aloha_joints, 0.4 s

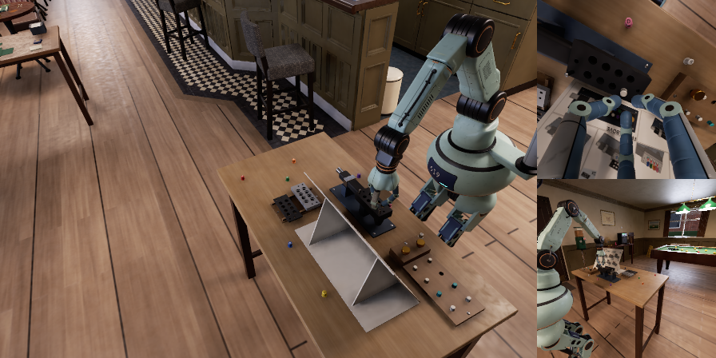R joints -13 24 104 -3 44 -74, 461 112 131, 1 0 -100, 1 100 0, 18, tips 0 -17 147, 15 8 147, -15 8 147. Torso joints 277. Base. Camera 1058 739 1003, -24 -70 -67, -92 39 -8
[-0.235, 0.415, 1.818, -0.050, 0.767, -1.296, 0.13, 0.000, -0.017, 0.147, 0.015, 0.008, 0.147, -0.015, 0.008, 0.147, 0.277, 0.000, 0.000, 0.000]

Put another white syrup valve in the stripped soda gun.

[-0.351, 0.484, 1.672, -0.067, 0.850, -0.898, 0.13, 0.000, -0.017, 0.147, 0.014, 0.009, 0.146, -0.015, 0.008, 0.147, 0.277, 0.000, 0.000, 0.000]
